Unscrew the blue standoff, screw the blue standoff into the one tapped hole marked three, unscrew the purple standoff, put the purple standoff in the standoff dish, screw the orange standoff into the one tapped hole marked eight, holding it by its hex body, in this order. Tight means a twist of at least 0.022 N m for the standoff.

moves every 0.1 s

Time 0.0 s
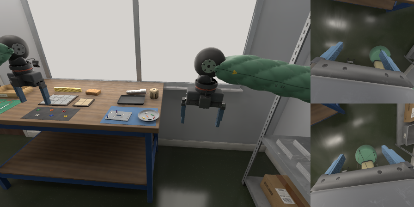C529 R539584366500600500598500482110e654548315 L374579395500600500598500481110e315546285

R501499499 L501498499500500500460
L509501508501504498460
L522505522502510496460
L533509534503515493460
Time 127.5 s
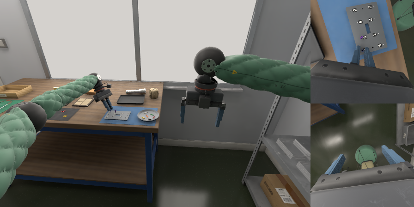C529 R539584365500600500598500482110e653548315 L425634474543586473446500416013e386576362

L500497499500473501500e479503489
L499497500500458500500e460501478
L499497500500452500500
R501499499 L501497500501451500500e462492477
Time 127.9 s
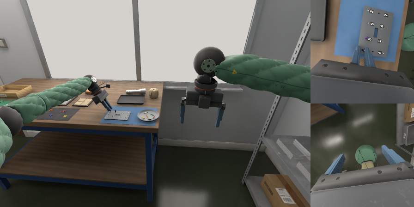C529 R539584365500600500598500482110e653548315 L425634474550587497494500400013e368576352

L502497500501453500500e469474481
R502499499 L501496500501457499500e478473486
L500497500500459499500e487481491
R501499499 L499499499500462500500
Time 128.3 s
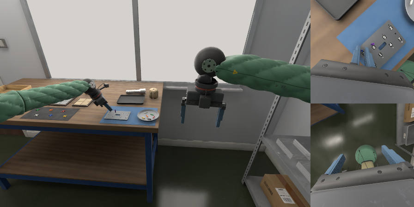C529 R539584366500600500598500482110e653548315 L425634475541587528557500418013e354565343

L500497500500465500500
L499499499500466500500
L500497499501465500500e508487506
L501497499500465500500
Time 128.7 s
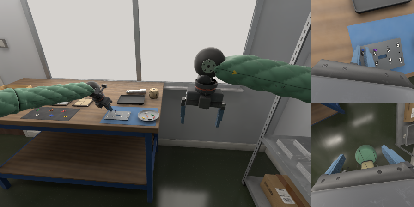C529 R539584366500600500598500482110e653548315 L424634475522587545590500456013e352559341

R501498498 L501497499500466500500e517485513
L500498498500465500500
R500499499 L499497499500462500500e525491519
L500498499500459500500
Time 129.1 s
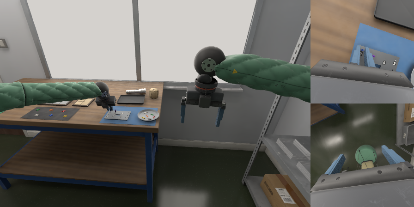C529 R539584366500600500598500482110e653548315 L424634475497587550600500507013e357552345

L500498499500454501500
L499499498500449501500e546503531
L500498497500444500500
L501497497500443500500e559508534
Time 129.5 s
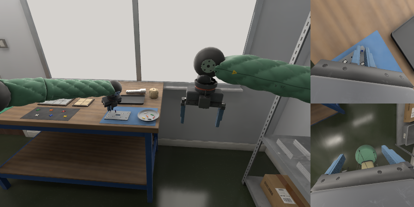C529 R539584366500600500598500482110e653548315 L423634475464587535570500572013e371551355

L501498496500442500500
L501497497500443500500e563519530
L500499496499444500500
L502498496499443500500e567526524
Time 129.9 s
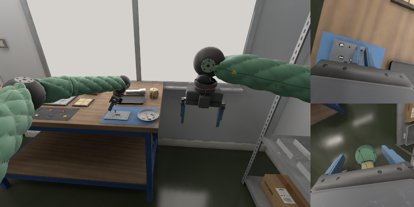C529 R539584365500600500598500482110e652548315 L423634475451587497493500600013e392556366

L502499496499455501487
L502497497500478501500
hold
L499498497501500500500
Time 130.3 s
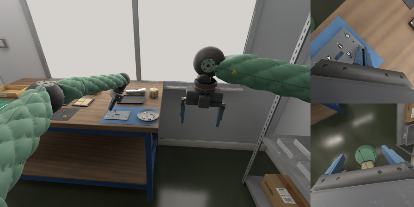C529 R538584365500600500598500482110e652548315 L423634473456586477454500589004e402560369

L500498499500513500500
L500498500500535500500
L500498500500551500500e470488490
L500498500500556499500
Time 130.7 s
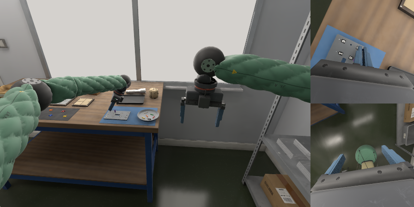C529 R538584365500600500598500482110e652548315 L423634474450586499496500600004e391555365

L500499500499555499500e463493484
L501498500499556500500
L501499500500556500500e462499480
L501499499500557499500
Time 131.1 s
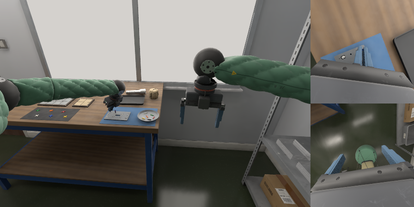C529 R538585365500600500598500482110e652548315 L424634475465586536571500570004e371551355

L501499499500554500500e468503480
L501499499500548500500e478500485
L502499499500543500500
L501499499499539500500
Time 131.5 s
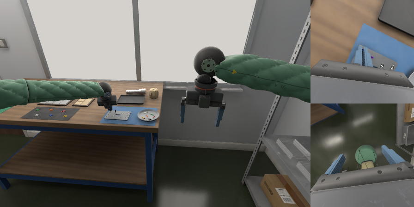C529 R539584366500600500598500482110e653548315 L424633475494586550599500513004e357550346

L500499500499536500500e493512495
L500499500500534500500
L500499499500534500500
L501499499500534500500
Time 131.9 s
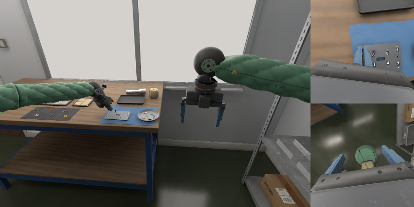C529 R539584366500600500598500482110e653548315 L425634475520587546592500460004e352555342

Re497502503 L501499499500533500500e507527507
L501499499501533500500e511536509
L501499499501536500500e517546512
L501499498500538500500e526547517
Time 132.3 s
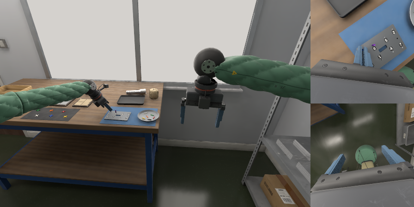C529 R539585366500600500598500482110e653548315 L425634475539587531561500421004e354569343

L501499497500541500500
L501499498500544500500
L501499498500546500500
L502499498500547501500
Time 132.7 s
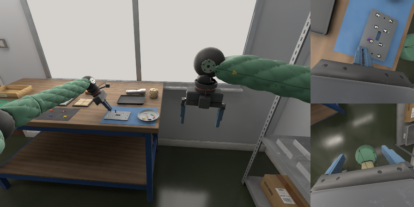C529 R539585366500600500598500482110e653548315 L425634474551586497494500400004e368577352

L501499498501547501500
L501498497500536500500
L501498497500518500500
hold
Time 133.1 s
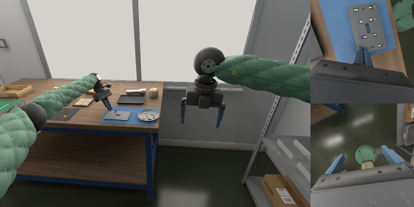C529 R539585365500600500598500481110e652548314 L424634474543586473447500416004e386576362

L501498497
L502498498500500501500
R501499499 L501498498
hold
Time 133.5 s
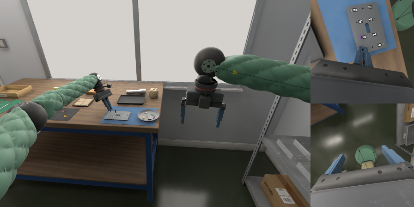C529 R539584365500600500598500482110e653548315 L425634474542586473446500416004e386576362

L501498498
L501498498500500500510
L502498498501500500509
hold
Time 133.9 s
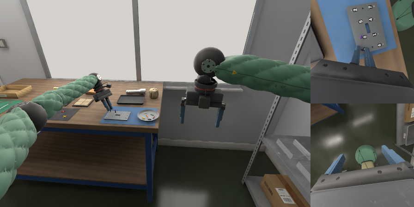C529 R539585365500600500598500482110e653548315 L425634474543586473446500416014e386576362

hold
L501498499500489500500e504501502
L501498499500471500500
L498497499500458501500e459502477
